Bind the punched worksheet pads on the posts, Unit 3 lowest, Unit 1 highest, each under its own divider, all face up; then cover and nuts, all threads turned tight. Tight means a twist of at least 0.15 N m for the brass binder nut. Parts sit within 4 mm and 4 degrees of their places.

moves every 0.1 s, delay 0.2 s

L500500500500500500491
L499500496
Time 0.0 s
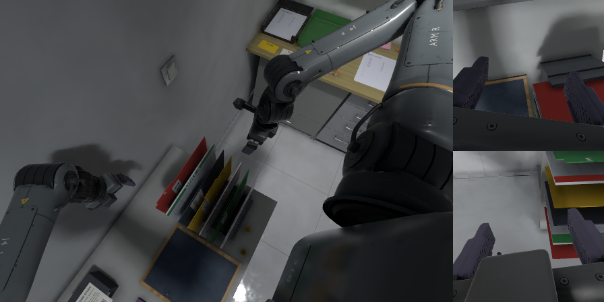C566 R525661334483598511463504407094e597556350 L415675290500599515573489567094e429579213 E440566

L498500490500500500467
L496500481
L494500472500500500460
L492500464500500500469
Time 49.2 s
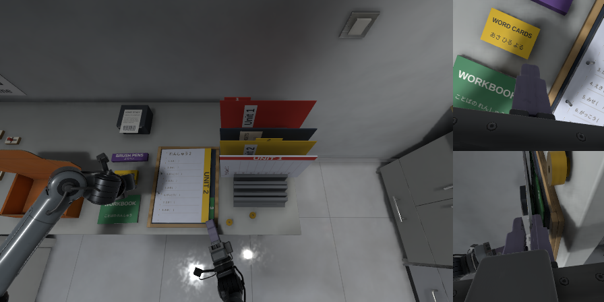C566 R486702269466503594508600500010e560647178 L413686301484592535596507527000e378623216 E500566

R532479502508491491505
R534476505510489490500
R534476505510489490503
R534477506510489489500
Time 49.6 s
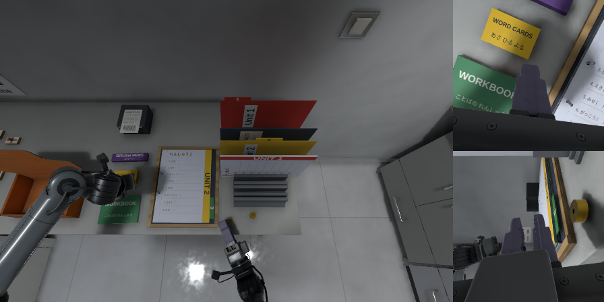C566 R499694268456498590518598511015e579646178 L413686301484592535596507527000e378623216 E500566

R534478506511489489500
R535479507511489490500
R536480508510489490500
R537481508510489489500e545469524
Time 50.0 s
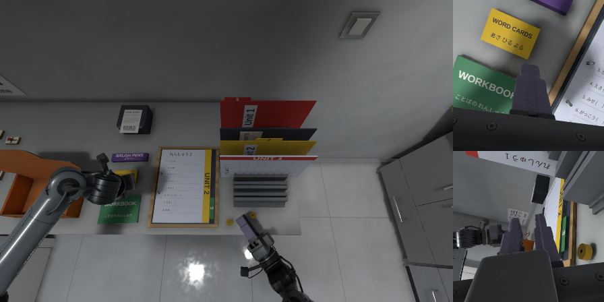C566 R515684271441493580530591530018e604638185 L413686301484592535596507527000e378623216 E500566

R539482509511489489500
R541482510511488490500
R542483511510488490500
R543484513510489490500
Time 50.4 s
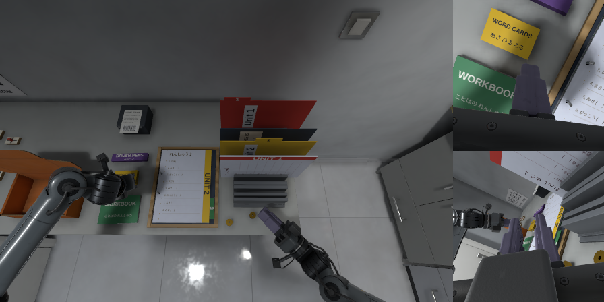C566 R532676275427493568538579549018e624625195 L413686301484592535596507527000e378623216 E500566

R543486514511489490500
R542486516511488490500
R540485518511488491500
R537486520510489491500
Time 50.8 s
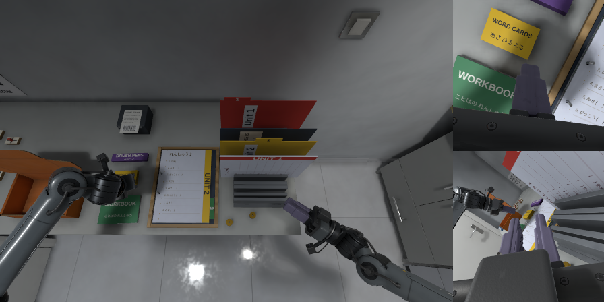C566 R551669281415496553538563567018e636609203 L412686301484592535596507527000e378623216 E500566

R532486522510489490500
R528485524511488490500
R524485525511488490500
R520484526510488490500
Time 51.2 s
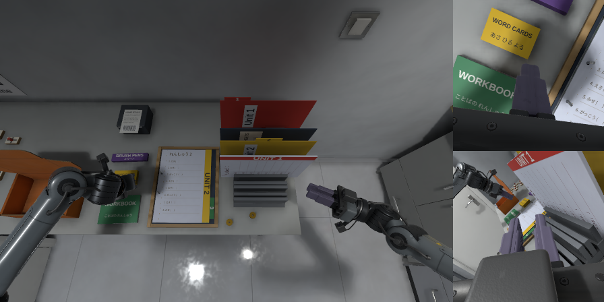C566 R565663289408501538534548581018e641598210 L412686301483592535596507527000e378623216 E500566

R517483527510488490500
R513483529510489490500
R510483529510489490500
R507483529510488490500
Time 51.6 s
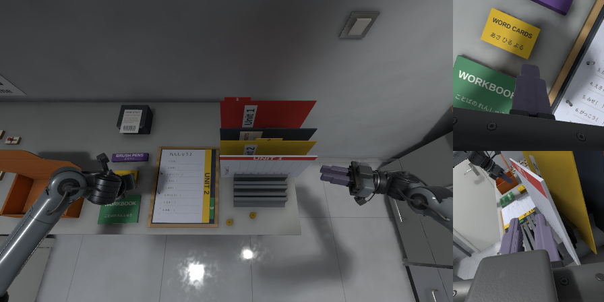C566 R575656300403510522524529593018e642593220 L412686301483592535596507527000e378623216 E500566

R504482530510488490500
R500484529510489491500
R497487525508491492500
R493492517505494494500
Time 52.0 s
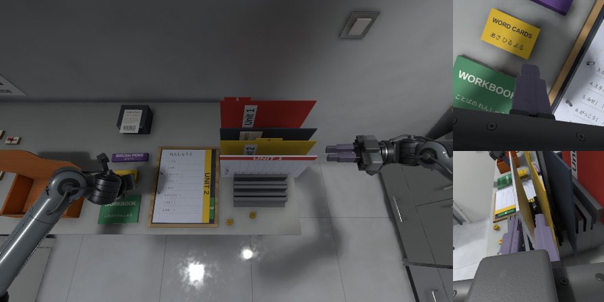C566 R578649313403522507510512599018e638587237 L412686301483592535596507527000e378623216 E500566

R491497509503496497500
R493500503502498499500
hold
hold
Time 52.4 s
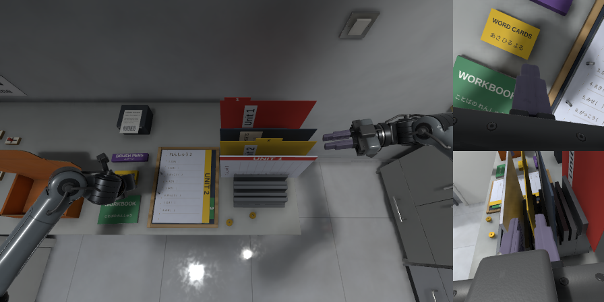C566 R575645321405530499500502600018e633582248 L412686301483592535596507527000e378623216 E500566

hold
R495502500
R489504500
R484506500499500500500
R482507500
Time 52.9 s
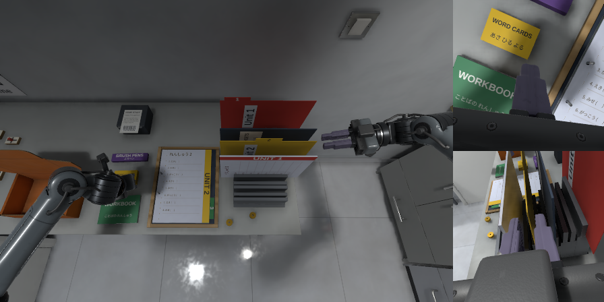C566 R574645321405531499500501600018e633582248 L413686301483592535596507527000e378623216 E500566

R485505500
R489503500
hold
R498501500
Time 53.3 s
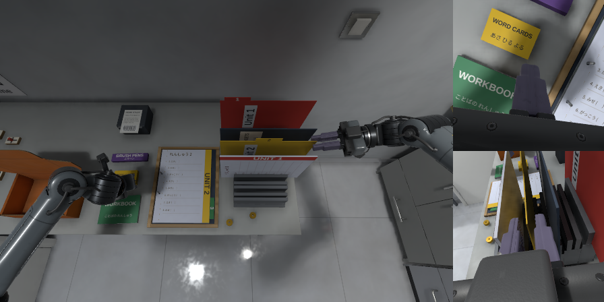C566 R567648321405531499500502600018e632585249 L412686301483592535596507527000e378623216 E500566

R500501500
R500500500500500500481
hold
hold
